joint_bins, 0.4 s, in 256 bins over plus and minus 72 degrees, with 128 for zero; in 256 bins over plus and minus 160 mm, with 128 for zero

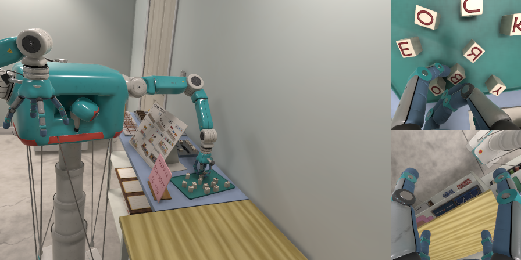R joints 91 52 -50 94 103 -115 -24, 442 -197 442, 0 0 -100, 0 100 0, 126, tips 0 -73 123, 72 0 123, 0 72 123, -72 0 123. L joints 15 97 -59 101 -91 44 -47, 268 584 37, 1 0 -100, 54 -84 0, 0, tips 0 -24 80, 20 0 124, 0 5 96, -20 0 124. Torso joints 539. Base. Camera 1288 -327 759, -73 59 -34, 58 80 15

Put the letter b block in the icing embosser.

128 128 128 128 128 128 128 255 128 128 128 128 128 128 128 128 128 128 128 128 128 126 128 126 127 128 128 0 128 128 128 128 128 128 128 128 128 128 128 128 128 128 128 128
